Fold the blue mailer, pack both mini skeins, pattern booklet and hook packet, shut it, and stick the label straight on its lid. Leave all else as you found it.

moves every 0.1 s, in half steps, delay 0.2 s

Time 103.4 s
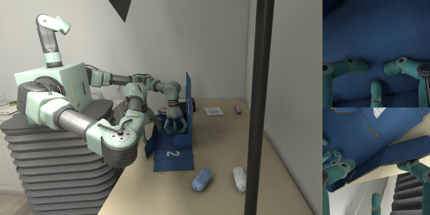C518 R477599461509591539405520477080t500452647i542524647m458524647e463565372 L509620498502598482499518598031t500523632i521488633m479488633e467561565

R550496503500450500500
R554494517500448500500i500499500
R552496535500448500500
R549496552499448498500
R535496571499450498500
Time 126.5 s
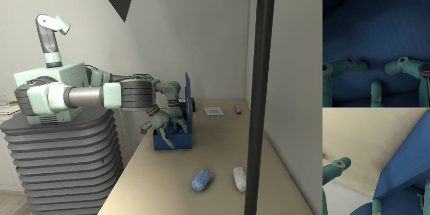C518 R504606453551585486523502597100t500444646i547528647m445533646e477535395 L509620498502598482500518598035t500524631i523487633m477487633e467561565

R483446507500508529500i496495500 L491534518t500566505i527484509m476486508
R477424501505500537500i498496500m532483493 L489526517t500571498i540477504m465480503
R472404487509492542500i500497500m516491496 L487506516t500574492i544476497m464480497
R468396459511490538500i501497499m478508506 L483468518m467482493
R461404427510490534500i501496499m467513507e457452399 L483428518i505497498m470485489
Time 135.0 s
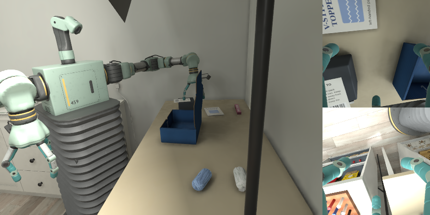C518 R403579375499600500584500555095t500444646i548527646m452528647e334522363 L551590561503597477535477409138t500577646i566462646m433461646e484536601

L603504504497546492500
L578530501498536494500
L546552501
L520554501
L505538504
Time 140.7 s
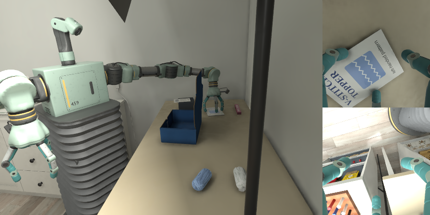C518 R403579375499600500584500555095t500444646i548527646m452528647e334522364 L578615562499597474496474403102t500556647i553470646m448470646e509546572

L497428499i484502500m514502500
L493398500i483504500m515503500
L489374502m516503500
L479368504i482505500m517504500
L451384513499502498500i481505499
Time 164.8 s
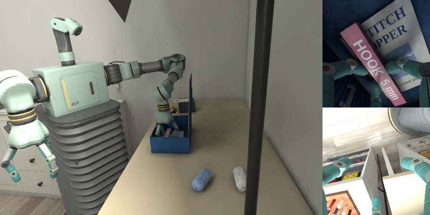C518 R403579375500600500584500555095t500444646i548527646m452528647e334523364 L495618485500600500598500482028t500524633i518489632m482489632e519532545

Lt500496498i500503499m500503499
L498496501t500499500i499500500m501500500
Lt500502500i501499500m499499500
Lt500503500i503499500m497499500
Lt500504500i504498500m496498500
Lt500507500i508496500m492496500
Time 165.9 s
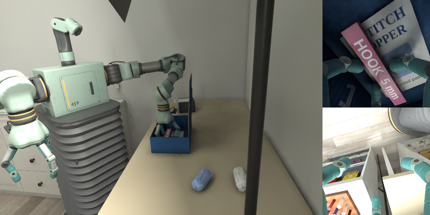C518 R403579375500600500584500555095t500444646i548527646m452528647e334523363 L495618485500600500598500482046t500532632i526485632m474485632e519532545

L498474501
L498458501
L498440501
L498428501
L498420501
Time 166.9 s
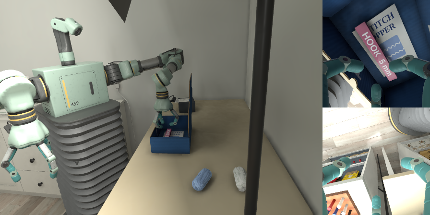C518 R403579375500600500584500555095t500444646i548527646m452528647e334523363 L495602485500600500598500482046t500531632i527484632m473484632e518525549

hold
Rt500505500i496498500m503498499 L498492501
Rt500506500i495498500 L498468501
Ri495498500m504497500 L498438497e493464497
Rt500502500 L489404483e492446484
Rt500507500i491494500m510494500 L480386466e492430462
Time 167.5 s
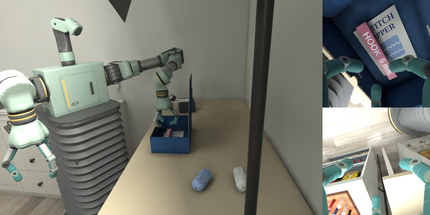C518 R403579375499600500584500555088t500449646i544526646m454527646e334523363 L495599485500600500598500482046t500531632i527484632m473484632e517524549

Rt500502500i498498500m503499500 L471392452
Ri501500500m501500500 L470412451
Rt500498500m497502500 L477446465
hold
hold
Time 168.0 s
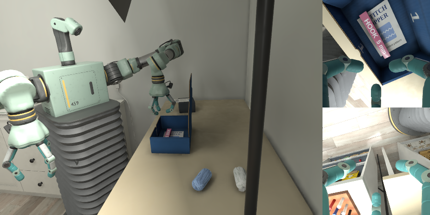C518 R403579375500600500584500555079t500452646i541523646m459524647e334523363 L491581478500600500598500482046t500531632i527484632m473484632e516512544

hold
hold
hold
hold
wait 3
B500500503
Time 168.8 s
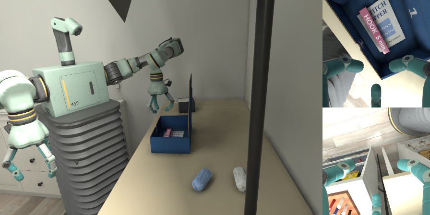C518 R403579375500600500584500555081t500452646i542524646m458525646e334523363 L490579476500600500598500482046t500531632i527484632m473484632e516510541

B500499511
B500497524
B501496538
B501495551
B501494561
L501500502 B501492570
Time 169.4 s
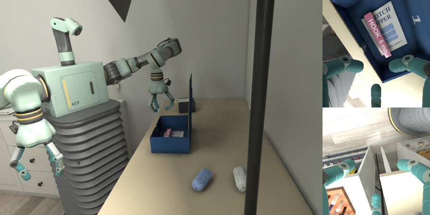C518 R409579375500600500580500559081t500452646i542524646m458525646e341523360 L491579482500600500599500487046t500531632i527484632m473484632e513510548

B501492577
B501491582
B501491585
B502491585
B502492582
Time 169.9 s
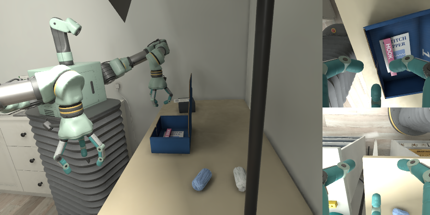C518 R436579382499600500564500577081t500452646i542524646m458525646e373523351 L490579505500600500599500511046t500531632i527484632m473484632e495510574

B501492577
B501493570
B501493562
B501495551
B500496539
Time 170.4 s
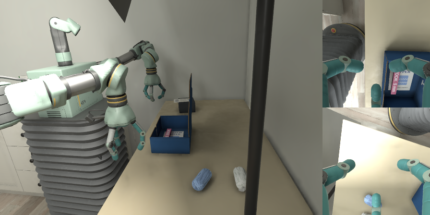C518 R463579397499600500541500591081t500452646i542524646m458525646e411523350 L482579530500600500593500538046t500531632i527484632m473484632e467510598

B500498526
hold
hold
hold
hold
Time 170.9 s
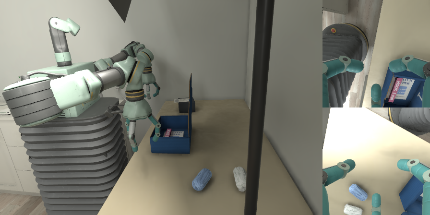C518 R474579406499600500529500596081t500452646i542524646m458525646e428523353 L476579540500600500587500549046t500531632i527484632m473484632e453510606

hold
R524502496500482500500
R550506493500462500500
R584510490500440500500
R602512488500426500500
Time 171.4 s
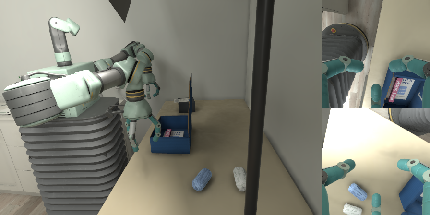C518 R475579406500600500526500597081t500452646i542524646m458525646e428523353 L476579540500600500587500549046t500531632i527484632m473484632e454510606

R613514485500420500500
R614514484499416498500
R614516484501416497500
R614514484501414497500
R614516484501414497500
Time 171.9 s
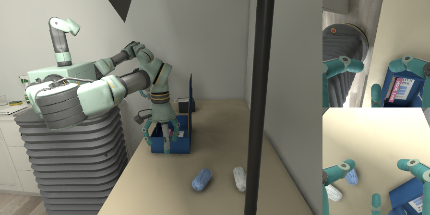C518 R495582403499600500476500597081t500452646i542524646m458525646e439528359 L476579540500600500587500549046t500531632i527484632m473484632e454510606

R613518485501416497500
R599538487499428498500
R580558490499442498500
R549574494499462498500
R524574496
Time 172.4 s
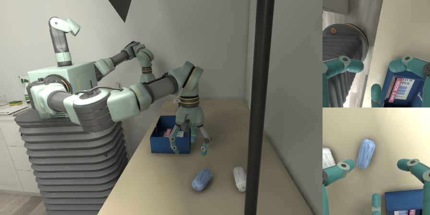C518 R518587400499600500429499571081t500452646i542524646m458525646e452536371 L476579540500600500587500549046t500531632i527484632m473484632e454510606

R506554498
R499528498
hold
hold
hold
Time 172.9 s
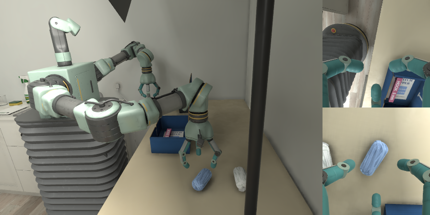C518 R522598399500600500421500561081t500452646i542524646m458525646e456546375 L476579540500600500587500549046t500531632i527484632m473484632e454510606

R496520498
R495544496
R494574494
R496588493
R497584495
R496570498
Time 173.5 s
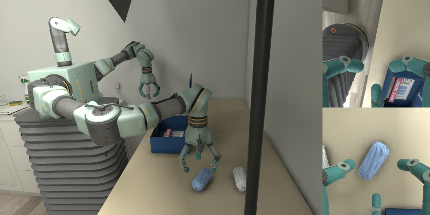C518 R522604399500600500421500561081t500452646i542524646m458525646e455549375 L476579540500600500587500549046t500531632i527484632m473484632e454510606

R497544499
hold
hold
hold
hold
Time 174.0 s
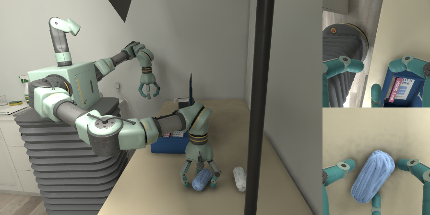C518 R522617398500600500421500561081t500452646i542524646m458525646e454557376 L476579540500600500587500549046t500531632i527484632m473484632e454510606

Rt500508496i493496496m507496496
Rt500512492i489494492m510494492
Rt500512491i490494491m510494491
Rt500513490i489494490m511493490
Rt500509496i497498498m510494493
Rt500501503i500499500m501499500
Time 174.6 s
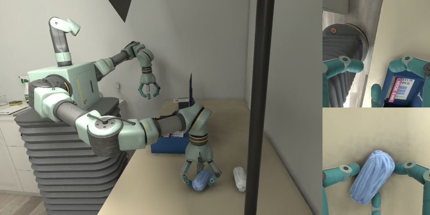C518 R522617398500600500421500561060t500462639i533519640m467519640e454557376 L476579540500600500587500549046t500531632i527484632m473484632e454510606

Rt500499504i498497500m501498501
Rt500502502i493495497m503496500
Rt500506499i491494496m508495497
Ri493496498
Rt500508495i494496496m507495495
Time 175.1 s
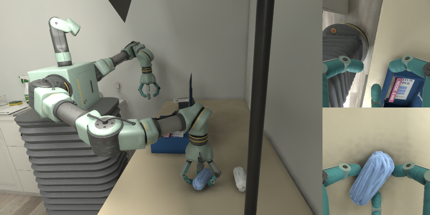C518 R522617398500600500421500561053t500463640i529517637m471517637e454557376 L476579540500600500587500549046t500531632i527484632m473484632e454510606

Ri496497497
Rt500508493i493495494m507494494
R498496501t500509492m506494496
R498494501
Rm505496497
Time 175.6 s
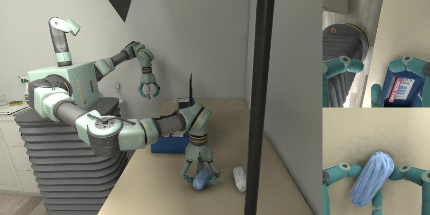C518 R522617398500600500421500561044t500466637i523515633m477515633e454557376 L476579540500600500587500549046t500531632i527484632m473484632e454510606

hold
Rt500505498m505496497
hold
hold
R496482501
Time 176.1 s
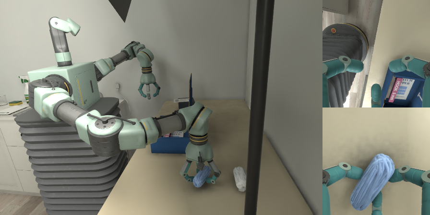C518 R522617398500600500421500561039t500469633i522514631m478514631e454557376 L476579540500600500587500549046t500531632i527484632m473484632e454510606

R496464501
R497432499
R497406499
R498382501
R492372506500498500500
